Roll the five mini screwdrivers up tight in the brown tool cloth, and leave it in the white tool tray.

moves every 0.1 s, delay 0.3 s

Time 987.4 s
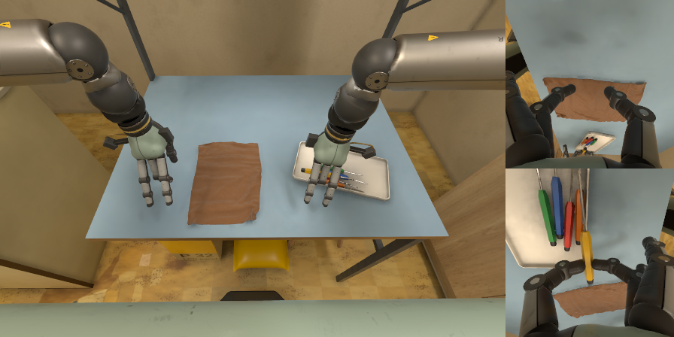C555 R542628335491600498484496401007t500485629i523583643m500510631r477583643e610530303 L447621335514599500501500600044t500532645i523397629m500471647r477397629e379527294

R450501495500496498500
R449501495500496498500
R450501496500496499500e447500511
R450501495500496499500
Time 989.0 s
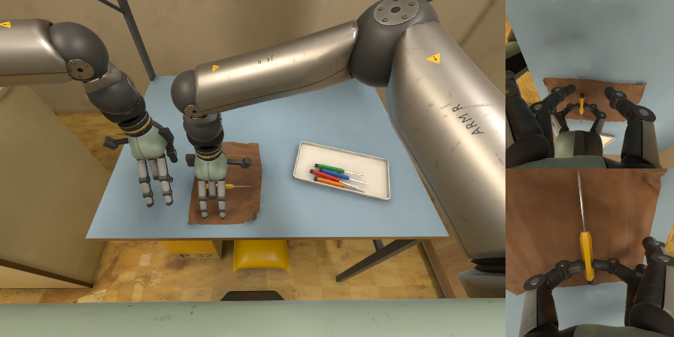C555 R475638330499600495499495400007t500485629i523583643m500510631r477582643e543536320 L447621335514599500501500600044t500532645i523397629m500471647r477397629e380527294

hold
hold
hold
R502499499
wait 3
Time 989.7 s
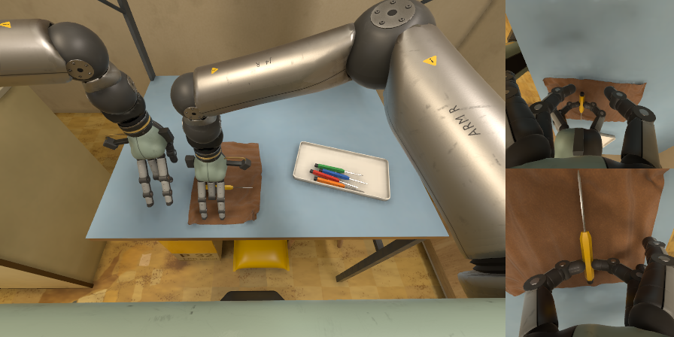C555 R474639330499600495499495400007t500485629i523583643m500510631r477582643e542537320 L447621335514599500501500600044t500532645i523397629m500471647r477397629e380527294

hold
R501501499
R501503499500500499500
R501504498
R501504498
R501504499
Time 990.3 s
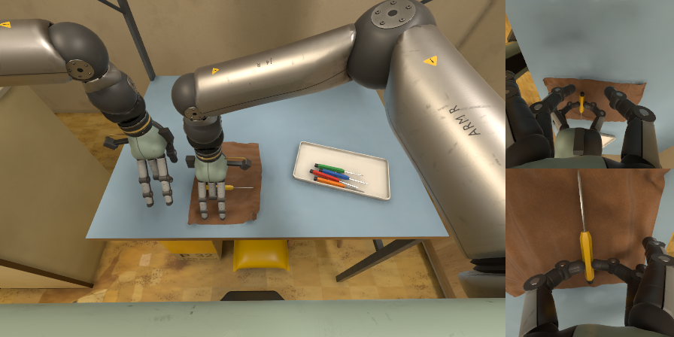C555 R475639330499600495499495400007t500485629i523583643m500510631r477582643e542537321 L447621335514599500501500600044t500532645i523397629m500471647r477397629e380527294

R501503499500499500500
hold
R501499499
hold
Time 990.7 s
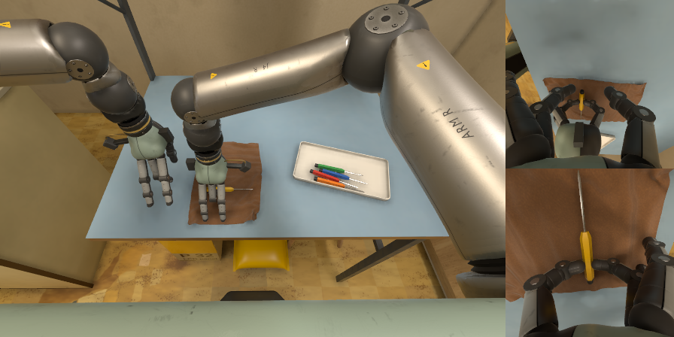C555 R475641330500600495499495400007t500485629i523583643m500510631r477582643e541539320 L447621335514599500501500600044t500532645i523397629m500471647r477397629e380527294

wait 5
Rt500502499i500503499m500497498r500504499
Rt500499499i500512493m500502499r500509495
Rt500496500i500516490m500507500r500517489
Ri500515490m500508500
Ri500510492r500511491
Rr500506495
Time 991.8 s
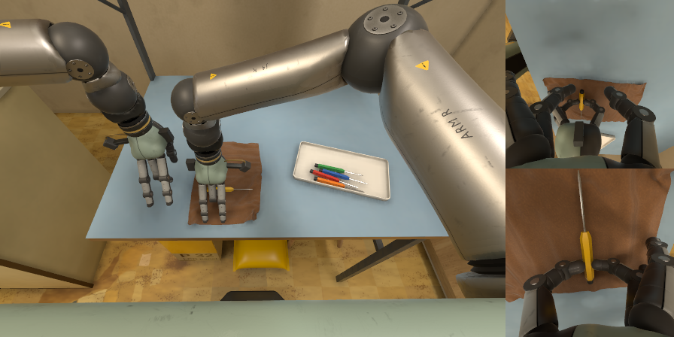C555 R475642330500600495500495400008t500485629i523589639m500511630r477588640e541539320 L447621335514599500501500600044t500532645i523397629m500471647r477397629e380527294

Ri500503497m500501500r500504497
Ri500504496
hold
hold
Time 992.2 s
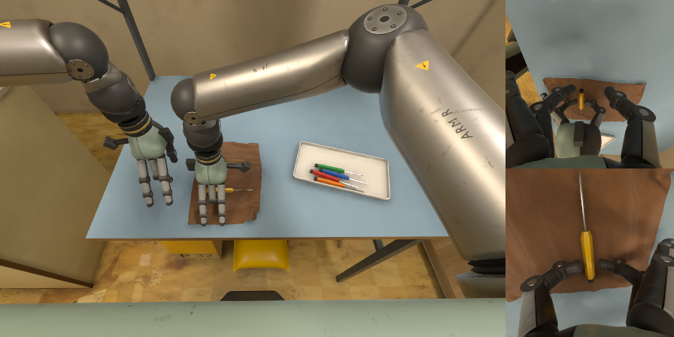C555 R475641330500600495500495400019t500481629i523600632m500518630r477601630e541539320 L447621335514599500501500600044t500532645i523397629m500471647r477397629e380527294

hold
R501498499
R501497499
R501496499
R501494499
R502492499
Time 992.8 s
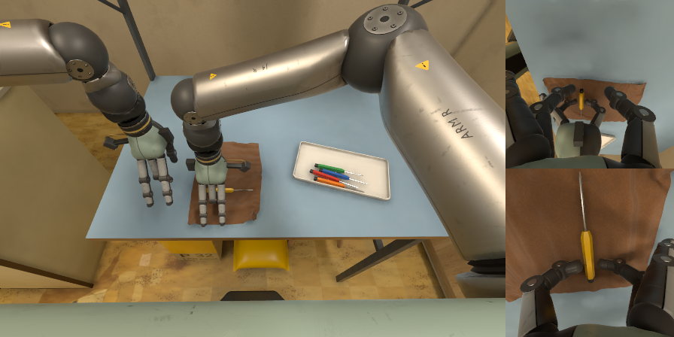C555 R475641330500600495500495400019t500481629i523600632m500518630r477603629e541539320 L447621335514599500501500600044t500532645i523397629m500471647r477397629e380527294

R502489499
R502487499
R506485500500501500500
R514485501500502500500
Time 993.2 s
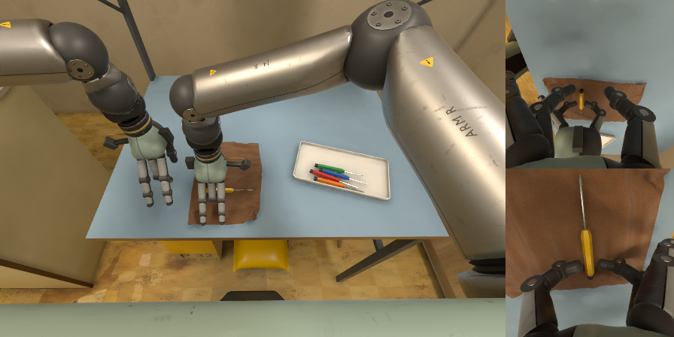C555 R475639330500600495500495400019t500481629i523600632m500518630r477603629e541537320 L447621335514599500501500600044t500532645i523397629m500471647r477397629e380527294

R524486502500503500500
R533488504500504500500
R541491505500504500500
R547495506500504500500
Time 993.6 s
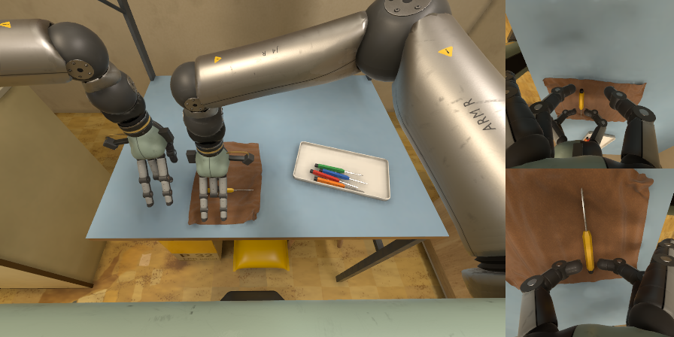C555 R478633330500600495498495400019t500481629i523600632m500518630r477603629e545534320 L447621335514599500501500600044t500532645i523397629m500471647r477397629e380527294

R550499506500504500500
R551500506500504500500e544496495
R552500506500504500500
R551500506500503500500
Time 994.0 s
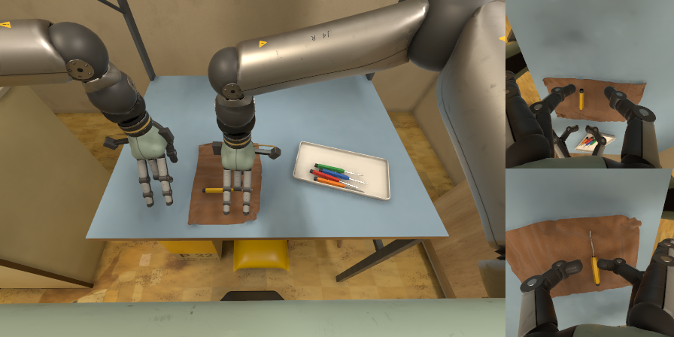C555 R494630333500600495492495400019t500481629i523600632m500518630r477603629e562531321 L447621335514599500501500600044t500532645i523397629m500471647r477397629e380527294

R552500506500503500500
R552500506500504500500
R551500506500504500500
R551500507500504500500e535498482
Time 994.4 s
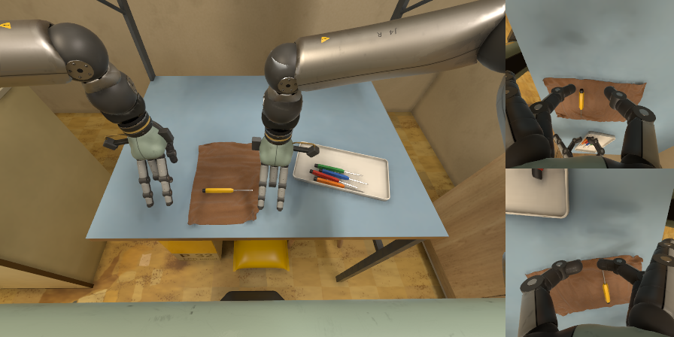C555 R513630335499600495487495401019t500481629i523600632m500518630r477603629e582530317 L447621335514599500501500600044t500532645i523397629m500471647r477397629e380527294

R551500506500504499500
R551500506500503499500
R552500506500503500500
R550501507500504500500
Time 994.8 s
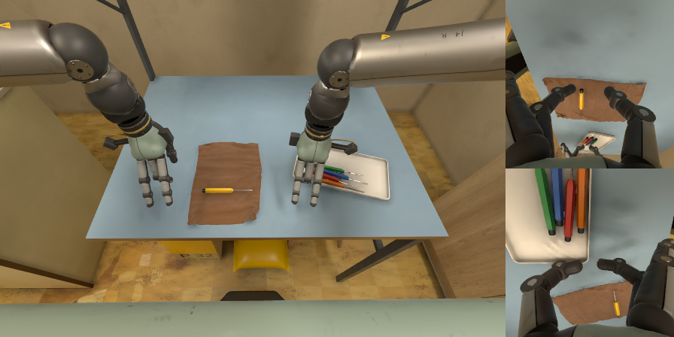C555 R536630338499600495482495402019t500481629i523600632m500518630r477603629e600530309 L447621335514599500501500600044t500532645i523397629m500471647r477397629e379527294

R542505505500503500500
R531509504500502500500
R525513502500502499500e507505495
R523514502500502499500
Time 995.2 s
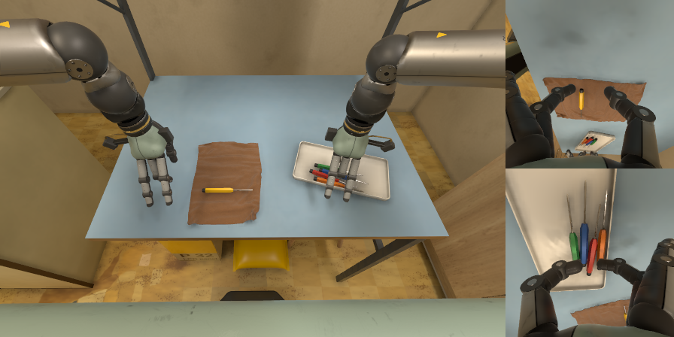C555 R560631342498600495476495403019t500481629i523600632m500518630r477603629e613531300 L447621335514599500501500600044t500532645i523397629m500471647r477397629e379527294

R514508502
R506503500501501500500
hold
hold
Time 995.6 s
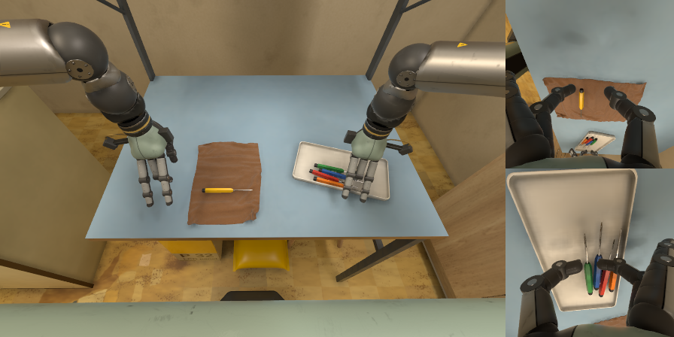C555 R573636343498600495473495404019t500481629i523600632m500518630r477603629e619534296 L447621335514599500501500600044t500532645i523397629m500471647r477397629e379527294

hold
hold
R499499499
R498499500
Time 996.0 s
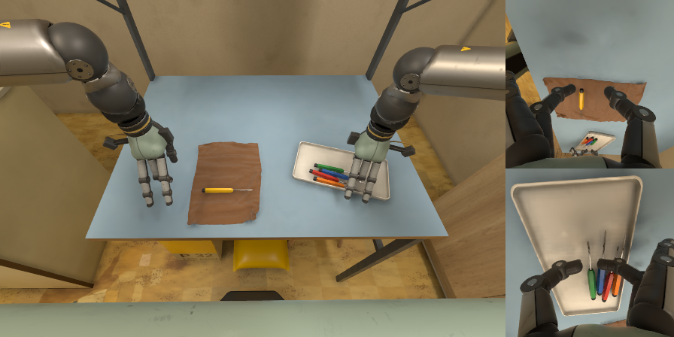C555 R574637343498600496472495404019t500481629i523600632m500518630r477603629e619534295 L447621335514599500501500600044t500532645i523397629m500471647r477397629e379527294

hold
R499499499
hold
hold
Rt500503500i500503497m500497500
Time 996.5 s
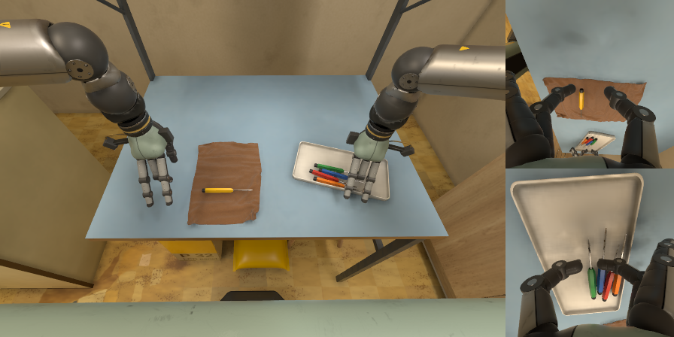C555 R574637344498600496472495404019t500481629i523600632m500518630r477603629e619534296 L447621335514599500501500600044t500532645i523397629m500471647r477397629e379527294

R500502499499500500500t500503499i500502498m500496498r500499501
R500504498t500501500i500503497m500499500r500499500
R500505498t500501499i500503497m500498499
R500504499t500504498i500501499m500493497r500498502
R500504499t500499500i500504497m500500501r500503498
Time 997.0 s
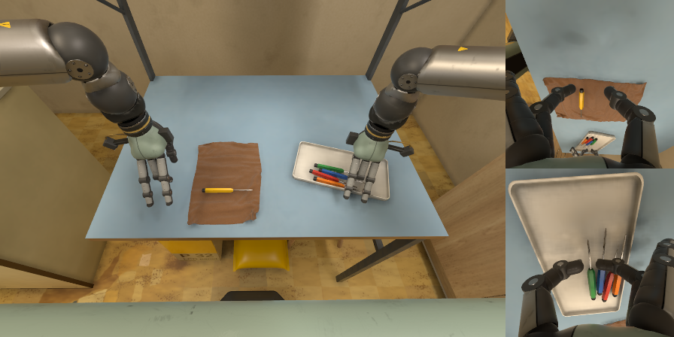C555 R574638344498600495472495404015t500483628i523599632m500515630r477602629e619535296 L447621335514599500501500600044t500532645i523397629m500471647r477397629e379527294

R500504499t500502499i500503498m500496499r500503498
R500504499t500499501i500504496m500503502r500504496
R500504499r500502498
R500504499i500503498
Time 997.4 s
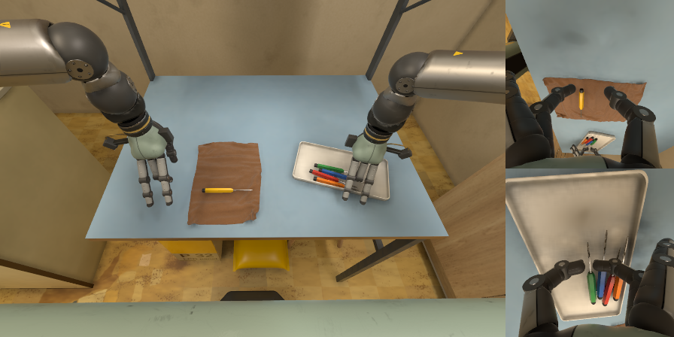C555 R574640343498600495472494404011t500484628i523600632m500512629r477600632e619536296 L447621335514599500501500600044t500532645i523397629m500471647r477397629e379527294

R500504499i500502498m500502501r500501499
Ri500504496
R500499499i500502498
hold
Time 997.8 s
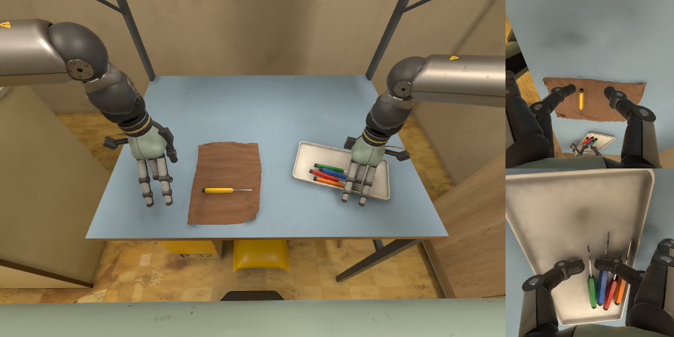C555 R574642343498600495472494404013t500484628i523600631m500514630r477602629e618537297 L447621335514599500501500600044t500532645i523397629m500471647r477397629e379527294

hold
Rm500502501
hold
hold
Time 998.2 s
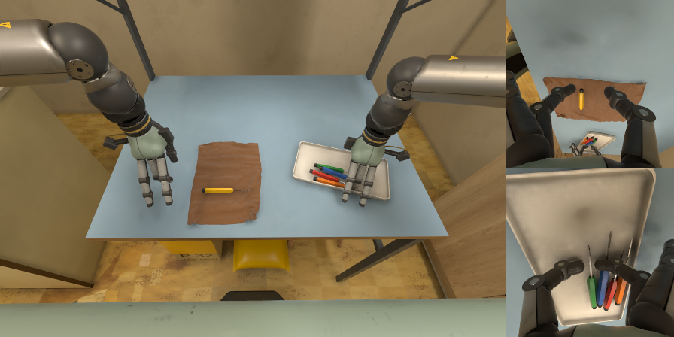C555 R574642344498600495472494404013t500483628i523603629m500514630r477603629e618537297 L447621335514599500501500600044t500532645i523397629m500471647r477397629e379527294

Rt500501501m500500501
Rt500505500m500496500
Rm500495500
Rt500505500m500495500
Rt500504500m500495500
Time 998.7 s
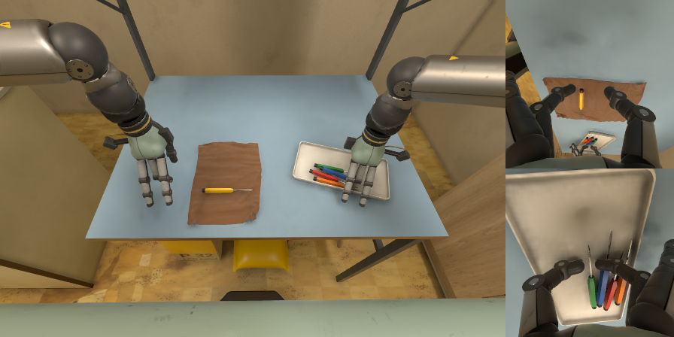C555 R574642343498600495472494404013t500484629i523603629m500515630r477603629e618537297 L447621335514599500501500600044t500532645i523397629m500471647r477397629e379527294

Rm500495500
Rt500503500m500495500
Rt500504500m500496500
Rt500500499m500499500
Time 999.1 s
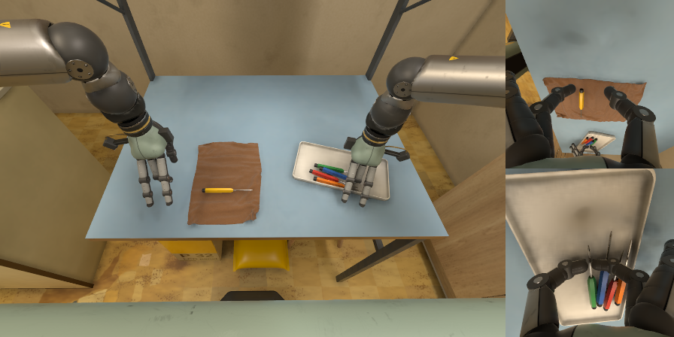C555 R574642343498600495472494404002t500489629i523603629m500509630r477603629e618537297 L447621335514599500501500600044t500532645i523397629m500471647r477397629e379527294

Rt500501498i500497503m500497497r500497502
Rt500503498i500494505m500494497r500494505
Rr500494505
Ri500494505m500495498r500494505
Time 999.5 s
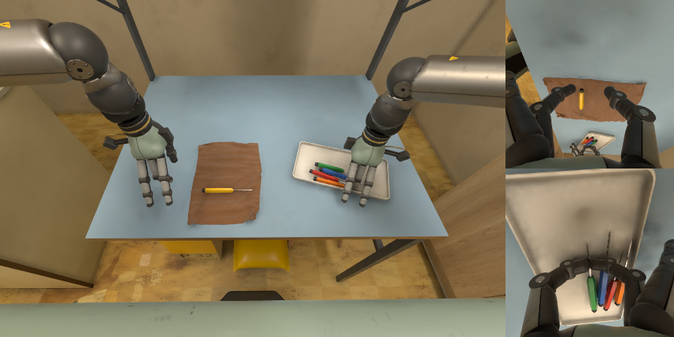C555 R574642343498600495472494404000t500491629i523603629m500506631r477602629e618537297 L447621335514599500501500600044t500532645i523397629m500471647r477397629e379527294

Ri500494505r500494505
Ri500494505r500493505
R500499499i500493505r500493504
R500496499i500497502r500493504
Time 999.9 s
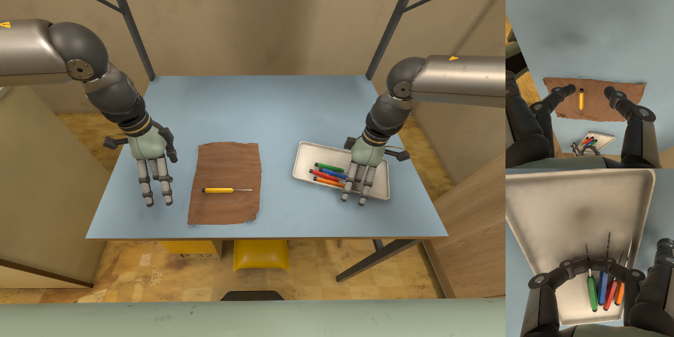C555 R574642343498600495472494404000t500491629i523597634m500505630r477596635e618537297 L447621335514599500501500600044t500532645i523397629m500471647r477397629e379527294

R499492499r500493504
R498489499500499500500i500499501r500495503
R496486499
R492483498500498500500r500497502
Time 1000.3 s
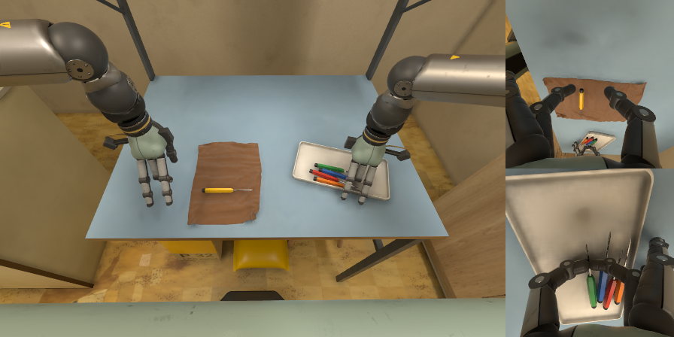C555 R574641343498600495472494404000t500491629i523590639m500505631r477588640e619537297 L447621335514599500501500600044t500532645i523397629m500471647r477397629e379527294

R486482497500497500500i500501499
R475484496500496500500
R465487494499494500500
R457492493499493499500
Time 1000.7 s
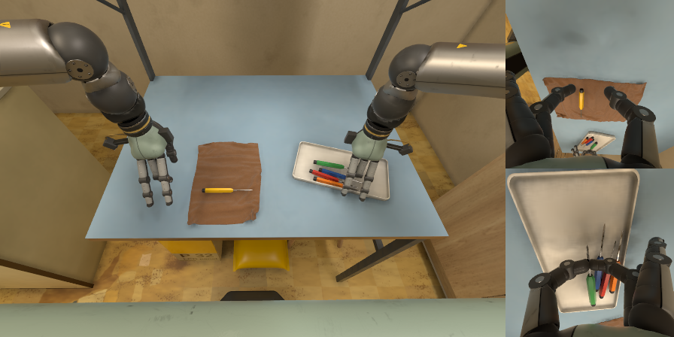C555 R572636343498600495474494404000t500491629i523590640m500505631r477584642e618534296 L447621335514599500501500600044t500532645i523397629m500471647r477397629e379527294

R452496493500494500500e469494522
R450499492500495500500
R450499492500495500500
R449500492500495501500
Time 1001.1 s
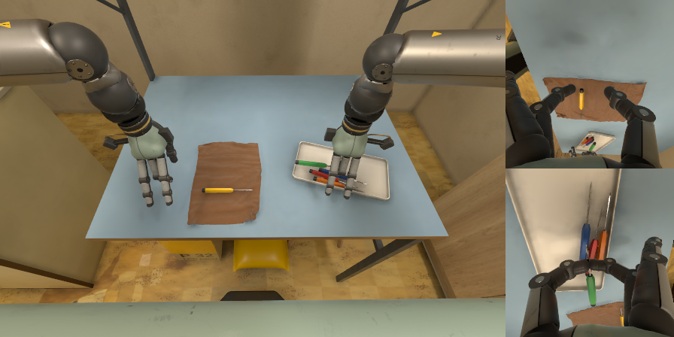C555 R555631341500600494483494402000t500491629i523588641m500505631r477582643e611531302 L447621335514599500501500600044t500532645i523397629m500471647r477397629e379527294

R449501492499495501500
R450501493499495500500
R448500493500495500500e454501516
R449501492500495501500e454501513
